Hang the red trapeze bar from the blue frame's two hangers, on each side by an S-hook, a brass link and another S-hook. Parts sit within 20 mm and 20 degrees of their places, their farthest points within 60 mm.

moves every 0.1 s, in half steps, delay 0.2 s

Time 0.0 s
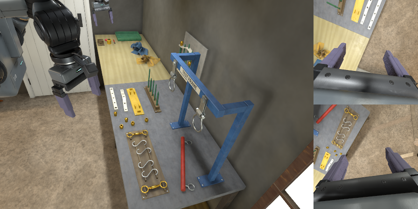C538 R459590359512599504454509412094e379529332 L426603579513599496413510452094e377530516

hold
L510504503504498501500
L527508511513498503500
L548514519522496507500
L566518528531494509500
L575520530535494510500
L578522530537494511500
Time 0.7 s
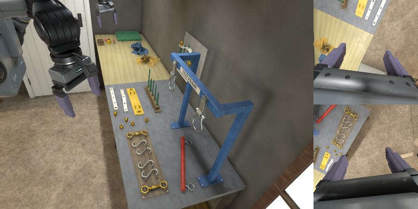C538 R459590359512599504454509412094e380529332 L436606583509599512414513451094e386535511

L576524529537494511500
L575524527537494511500
L573526526537496511500
L573528523538498509500
L570532521540500508500
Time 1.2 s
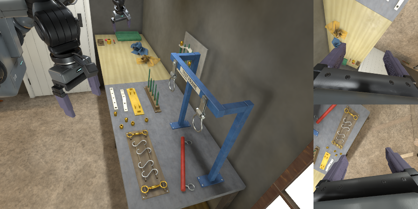C538 R459590359512599503454509412094e379529332 L457613591497589545415521452094e400553507

L566532516538502506500
L563534510538504504500
L558536507540506500500
L546532503536506500500
L533522503527506498500e515566481
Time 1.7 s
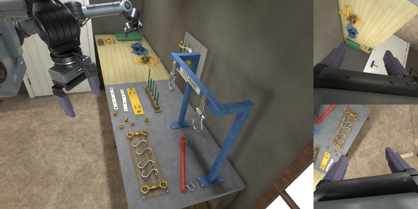C538 R459590359512599504454509412094e379529332 L475622595494568573413532464094e409574501

L524516501522506497500e511574496
L521520496518506499500e510572503
L522524491520506497500e505572504
L522522494524508495500e502578497
L522526491525510497500e499580492
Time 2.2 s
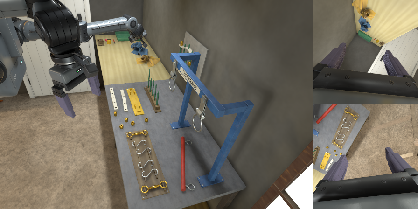C538 R459590359512599504454509412094e379529332 L482628594500550587412540476094e412593500

L521526489528510496500e492584491
L521528486531512496500e486592489
L520530480532516494500e480600480
L521530476535516494500e472594481
L519530472536518492500e468594486
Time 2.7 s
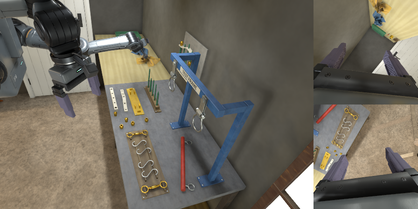C538 R459590359512599504454509412094e380529332 L488637590512525596412547498094e409618497

L518528471535518494500e464588495
L514526468535518494500e464578505
L514528468535520494500e463570512
L512528464534520496500e463560512
L512528461532520494500
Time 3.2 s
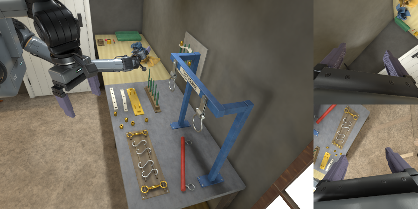C538 R459590359512599504454509412094e379529332 L493645582529492595417548529094e400640496

L510526460532522494500
L509524459532522497500
L507524458531522499500
L510524455531522499500
R499504502500502500500 L508524453531522499500
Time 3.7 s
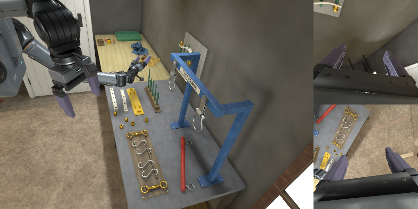C538 R459590359512599504454509412094e379529332 L495652570547464581428537558094e390653498

R499510504502504501500 L508522453530524500500
R498520509504506501500e502508491 L507520452530524500500
R497532513506510502500e499506492 L506520449529524502500
R497546518509516505500e506516482 L507518448530526503500
R496558522511522506500 L507520448529526505500
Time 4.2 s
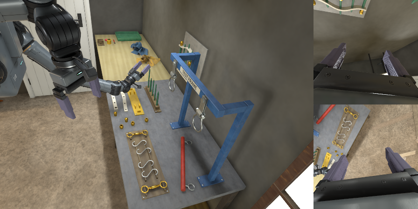C538 R459594361511599506449511414094e380531330 L498658557562444555443517581094e384659504

R494568528512524507500 L506516449528526504500
R494574531515526507500 L506516446528526504500
R494578531515528507500 L504516445528526506500
R494578531514528508500 L503514444527528508500
R493578532514526508500 L500514444527528508500
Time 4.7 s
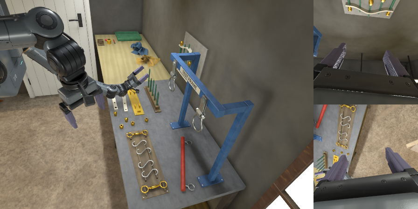C538 R457613368508598516430516431094e386543320 L499663542574437522465491593094e379663512

R494578531514526508500 L500516444527528508500
R494576531514528508500 L498516440527528508500
R494576531515528507500 L496514439527526508500
R494578531514528505500 L494516440527526508500
R494578531514528508500 L492516438527528508500
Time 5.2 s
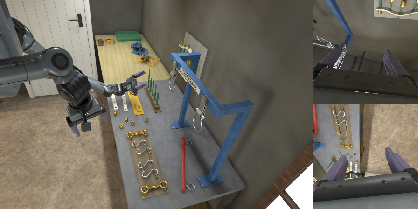C538 R456635377506596527413518454094e393559311 L499667525580442486492466593094e373664522

R494578531514526508500 L489516439525526510500
R497578530514526508500 L486516436527526511500
R494578531514526508500 L481518433527526511500
R494578531514528508460 L480520434527526511460
R494580528515528509460 L475522431527524514460
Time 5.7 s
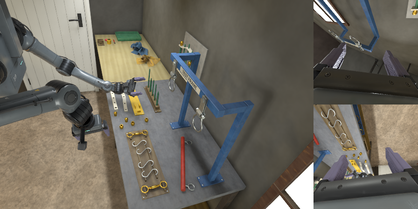C538 R454657386507592538403515480094e399577307 L495672508577457453518444581094e370661534

R495580529515526509460e511544499 L471524430527524514460
R494580528515526509460e514528505 L465526428527522514500
R493578525515526509460e518514509 L463526424529522515460
R491578521517524511465e516514505 L457530421531520516460
R489576514517522511500e512528504 L453532423531518516460
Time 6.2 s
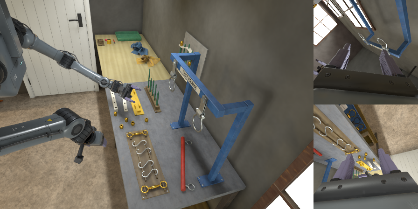C538 R452679394509586550400506508047e402588306 L487679487568483429542429557060e368654546

R486558499514524508500e468570483 L450532427528516516472
R481538485508526503500e416622468 L451532429526514515500
R478528483503526502500e394642477 L448532430526514515500
R478528483500528500500e405612492 L443534426529514518500
R486528489500530497500e424570500 L440538424531512519500
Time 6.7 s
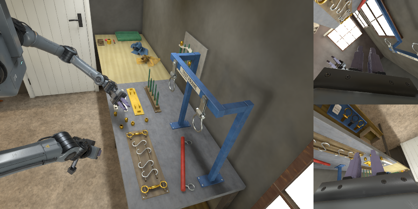C538 R448694393516582555405498531026e389612302 L473688467557513419559425530017e368648553

R486530489501532498500 L437540421531510519500
R487532490501532498500 L431540419533510520500
R486534492500532497500 L429540422531510522500
R486532495502532497500 L429540425531508522500
R488528496502530497500 L429540425531508522500
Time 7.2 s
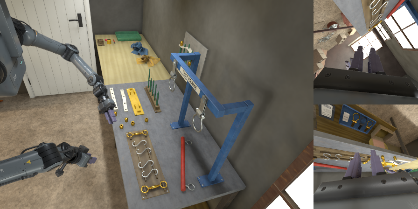C538 R444702390534581548419499558026e370627303 L455699445544547423575433502017e374645551

R491526495502526497500 L427542424530510523500
R494520498502520497500 L429540425529508522500
R494516498501514498500 L433536433527508521500
R494510498501510498500 L445528447521508519500e541498440
R498506499 L466520466513504513500e529496456
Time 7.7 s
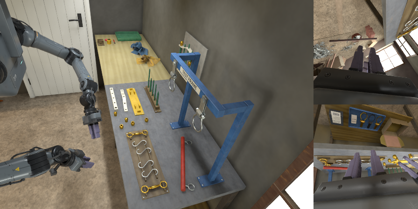C538 R441709389545579541433500574026e357635307 L435710425526573437586453479017e385647536

R499502502500502500500 L484508485506502505500
hold
hold
hold
B501500499
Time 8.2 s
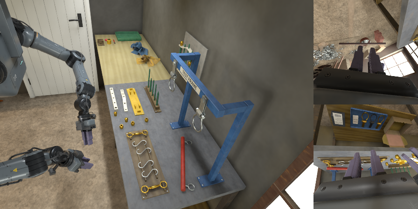C538 R441710389547579540436500576026e356636308 L430713420520579442587459475017e389646530

B507498497
B517495494
B528492491
L508498499500500500500 B537489487
B545486484
R503500500 B551484481
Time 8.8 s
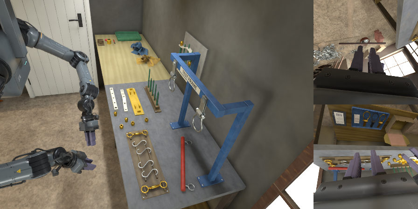C538 R449710387548579539437500578026e364636308 L439713419519579441587459473017e403646529

B556483479
B560482478
L502500501 B563481478
B563481477
B561481477
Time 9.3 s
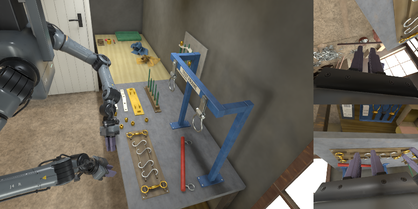C538 R476710378551579535443500582026e386636306 L469713411514579440585459466017e443646523

B559482479
B555483480
B549485482
B541487485
B533490488
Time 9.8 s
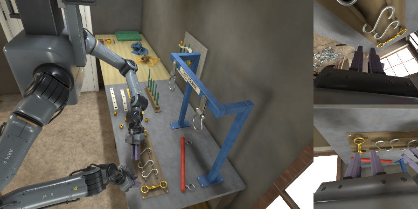C538 R506710367553579531450500587026e409636302 L501713400509579439581459459017e483646514

B525493491
B515496494
hold
hold
hold
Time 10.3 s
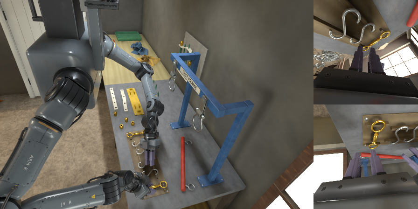C538 R518710361554579529454500589026e417636300 L515713394507579439580459456017e498646510

hold
hold
hold
hold
L502508501499502504500
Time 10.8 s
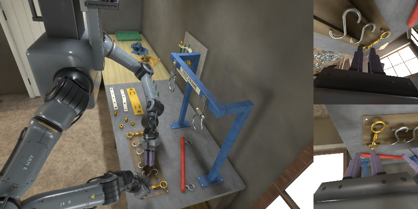C538 R517710361554579529454500589026e417636300 L514713394507579439580459456017e497646510

L506516502496506512500
L508526503493510520500
L509536505492512524500
L507538500494512521500
L503534492496508515500
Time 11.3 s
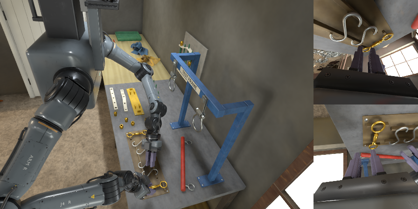C538 R517710361554579529454500589026e417636300 L515718395495576436582466453017e497647508

L499532489498504509500
L497528488
L497518490
L499510494
L501506498
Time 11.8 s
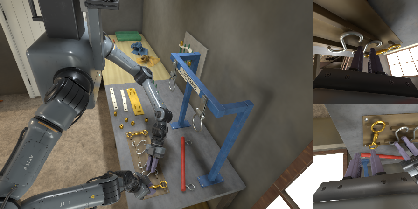C538 R517710361554579529454500589026e417636301 L516726392484573434582473450017e497649501

L500502500
hold
L500498500500500500483
hold
hold
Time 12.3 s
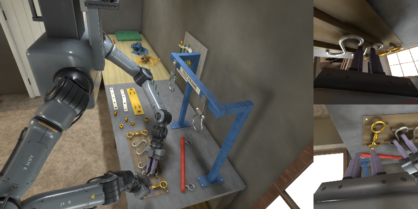C538 R517710361554579529454500589026e417636300 L515727392484574434582473450017e496649501

hold
hold
hold
hold
L502492501
L503482500497498500500
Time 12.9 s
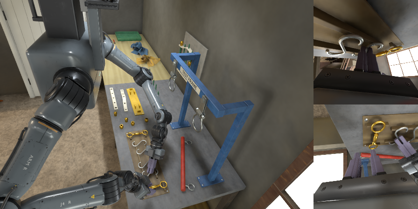C538 R517710361554579529454500589026e417636300 L516727392484574434582473450004e497649501

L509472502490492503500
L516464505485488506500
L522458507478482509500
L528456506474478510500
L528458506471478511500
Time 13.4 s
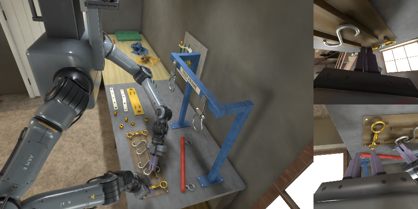C538 R517710361554579529454500589026e417636300 L519719393488566425587471460004e494650508

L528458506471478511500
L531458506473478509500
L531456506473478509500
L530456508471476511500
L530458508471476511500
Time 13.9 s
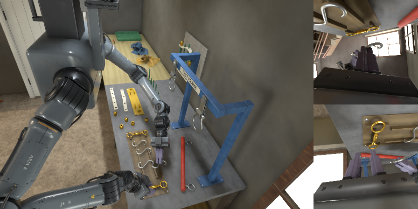C538 R517710361554579529454500589026e417636300 L527707394500543410596473487001e486656517

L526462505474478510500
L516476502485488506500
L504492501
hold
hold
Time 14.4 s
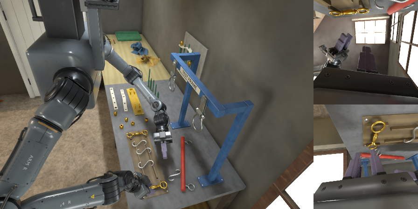C538 R517710361554579529454500589026e417636300 L533699396511527404598480506000e479660520

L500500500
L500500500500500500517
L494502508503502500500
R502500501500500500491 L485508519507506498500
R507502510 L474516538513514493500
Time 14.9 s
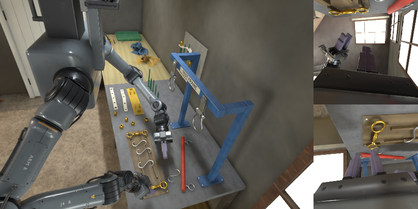C538 R517710361554579529454500589026e417636300 L532699396511528405598480505003e479660521

R519504522500504500500 L462522556520520490500
R540508543499508502500 L452526569525524491500
R557512564499510502500 L450528572526524490500
R570514574499510502500 L450528572527526488500
R572516580500510503500 L448530571526526490500
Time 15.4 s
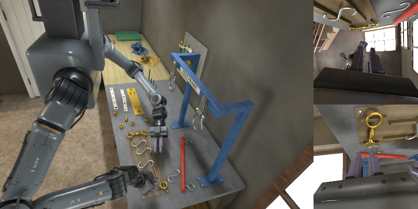C538 R525712370555579526458500591017e425647305 L521705412497545411595473483017e480653532

R570518576500512503500 L452532566526526490500
R562520570499516502500 L455534559526526490500
R550528553498518503500 L466538542526524490500
R536534535499520504500 L475540526523522490500
R522530517499518502500 L484532511516516492500
